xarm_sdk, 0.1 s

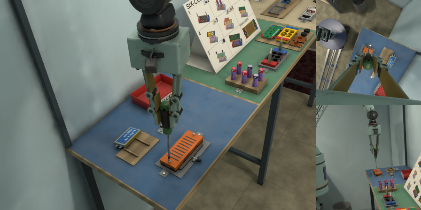R 608 106 201, 0 0 -100, 96 27 0, 30. Base. Camera 186 601 771, 52 -58 -63, -78 -61 -8
arm.set_servo_cartesian([607.7, 105.9, 200.8, 179.9, 0.0, 105.8])
arm.set_gripper_position(145)
base.move(0.0, 0.0, 0.0)

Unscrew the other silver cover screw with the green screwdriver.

arm.set_servo_cartesian([606.9, 106.2, 201.0, 180.1, 0.0, 85.8])
arm.set_gripper_position(0)
base.move(0.0, -0.1, 0.0)
